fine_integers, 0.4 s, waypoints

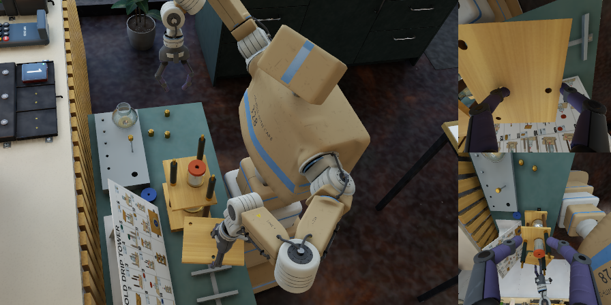R 315 -234 361, 4 34 -94, -99 11 0, 40, tips 0 -29 146, 0 28 146. L 333 255 154, 17 -6 -98, 35 93 0, 77, tips 0 48 146, 0 -46 147. Base. Camera 614 665 1436, -29 -47 -83, -93 35 13
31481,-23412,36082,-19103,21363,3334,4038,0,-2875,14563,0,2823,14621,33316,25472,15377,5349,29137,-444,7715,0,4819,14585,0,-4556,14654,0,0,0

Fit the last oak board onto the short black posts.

31470,-23366,36176,-19097,21360,3327,4023,0,-2925,14568,0,2791,14614,38559,23400,30269,12319,27119,-1111,6269,0,2085,14206,0,-681,13756,21,11,0
